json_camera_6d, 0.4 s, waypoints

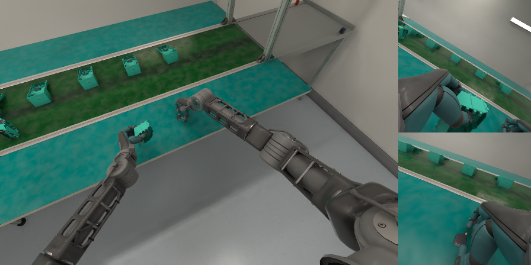R -96 -83 910, -25 63 73, -46 -74 48, 22, tips 16 21 106, 17 73 108, 6 43 74, -10 40 66. L -235 -8 740, 46 -41 79, 86 43 -27, 20, tips 15 -29 124, 20 -62 125, 3 -64 125, -12 -68 121. Base. Camera 745, 0 -52 -85
{"right": {"position": [-0.096, -0.083, 0.910], "rotation": [-0.849, 0.219, -0.481, -0.464, -0.744, 0.480], "gripper": 0.022, "thumb": [0.016, 0.021, 0.106], "index": [0.017, 0.073, 0.108], "middle": [0.006, 0.043, 0.074], "ring": [-0.010, 0.040, 0.066]}, "left": {"position": [-0.235, -0.008, 0.740], "rotation": [0.234, -0.804, -0.547, 0.859, 0.434, -0.271], "gripper": 0.020, "thumb": [0.015, -0.029, 0.124], "index": [0.020, -0.062, 0.125], "middle": [0.003, -0.064, 0.125], "ring": [-0.012, -0.068, 0.121]}, "base": [0.000, 0.000, 0.000]}

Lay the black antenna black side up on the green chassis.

{"right": {"position": [-0.099, -0.079, 0.924], "rotation": [-0.849, 0.224, -0.478, -0.465, -0.747, 0.476], "gripper": 0.022, "thumb": [0.016, 0.021, 0.107], "index": [0.017, 0.073, 0.108], "middle": [0.006, 0.043, 0.074], "ring": [-0.010, 0.040, 0.066]}, "left": {"position": [-0.235, -0.008, 0.740], "rotation": [0.234, -0.804, -0.547, 0.859, 0.435, -0.272], "gripper": 0.005, "thumb": [0.015, -0.047, 0.119], "index": [0.020, -0.049, 0.120], "middle": [0.005, -0.057, 0.122], "ring": [-0.012, -0.067, 0.121]}, "base": [0.000, 0.000, 0.000]}
